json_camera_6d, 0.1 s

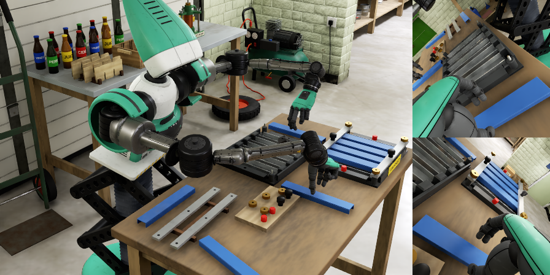R 349 152 1665, 0 89 45, 60 -37 72, 44, tips 15 17 125, 23 76 125, 7 76 125, -10 40 66, -22 39 60. L 355 -53 2068, 1 89 46, 61 -37 71, 45, tips 15 -17 124, 24 -77 125, 6 -77 125, -9 -40 65, -21 -39 60. Base. Camera 940, 0 -89 -45
{"right": {"position": [0.349, 0.152, 1.665], "rotation": [-0.803, -0.267, 0.532, 0.596, -0.365, 0.716], "gripper": 0.044, "thumb": [0.015, 0.017, 0.125], "index": [0.023, 0.076, 0.125], "middle": [0.007, 0.076, 0.125], "ring": [-0.010, 0.040, 0.066], "little": [-0.022, 0.039, 0.060]}, "left": {"position": [0.355, -0.053, 2.068], "rotation": [-0.795, -0.273, 0.541, 0.606, -0.365, 0.706], "gripper": 0.045, "thumb": [0.015, -0.017, 0.124], "index": [0.024, -0.077, 0.125], "middle": [0.006, -0.077, 0.125], "ring": [-0.009, -0.040, 0.065], "little": [-0.021, -0.039, 0.060]}, "base": [0.000, 0.000, 0.000]}

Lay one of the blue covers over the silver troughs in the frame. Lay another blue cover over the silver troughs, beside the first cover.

{"right": {"position": [0.350, 0.154, 1.666], "rotation": [-0.803, -0.267, 0.533, 0.596, -0.364, 0.715], "gripper": 0.044, "thumb": [0.015, 0.018, 0.125], "index": [0.023, 0.076, 0.125], "middle": [0.007, 0.076, 0.125], "ring": [-0.010, 0.041, 0.065], "little": [-0.021, 0.039, 0.060]}, "left": {"position": [0.355, -0.051, 2.069], "rotation": [-0.795, -0.273, 0.541, 0.607, -0.365, 0.706], "gripper": 0.045, "thumb": [0.015, -0.018, 0.124], "index": [0.024, -0.077, 0.125], "middle": [0.006, -0.077, 0.125], "ring": [-0.010, -0.040, 0.065], "little": [-0.021, -0.039, 0.060]}, "base": [0.000, 0.000, 0.000]}
